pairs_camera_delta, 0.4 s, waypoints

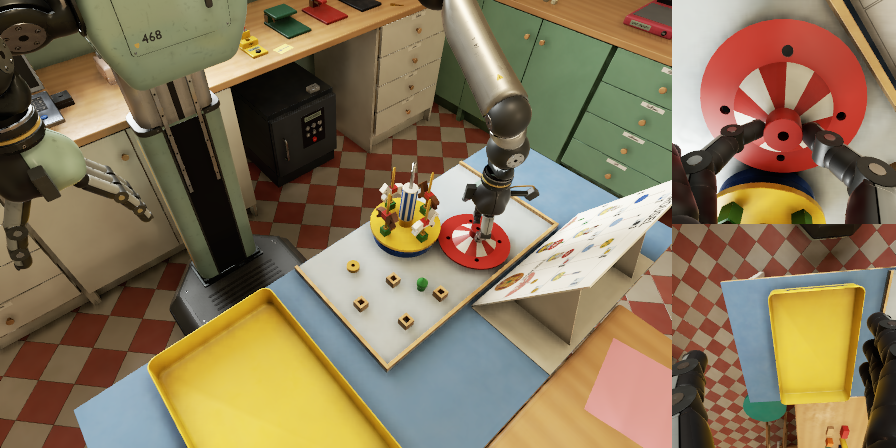R -331 6 550, 1 65 76, 78 -48 40, 126, tips 0 -75 145, 23 74 147, 0 74 147, -23 74 147. L 329 11 973, 2 66 75, -12 75 -65, 28, tips 0 23 145, 23 -94 136, 0 -22 146, -23 -93 137. Base. Camera 811, -2 -65 -76

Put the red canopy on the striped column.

R: position x=+0 y=+0 z=+0 rotation rx=+0.0 ry=+0.0 rz=+0.0 index index_x=+0 index_y=+0 index_z=+0 middle middle_x=+0 middle_y=+0 middle_z=+0 ring ring_x=+0 ring_y=+0 ring_z=+0 | L: position x=+11 y=-14 z=+7 grip=-15 thumb thumb_x=+0 thumb_y=-5 thumb_z=-1 index index_x=+0 index_y=+10 index_z=+6 middle middle_x=+0 middle_y=+8 middle_z=-2 ring ring_x=+0 ring_y=+11 ring_z=+6 | base forward=+0 left=+0 turn_left=+0.0
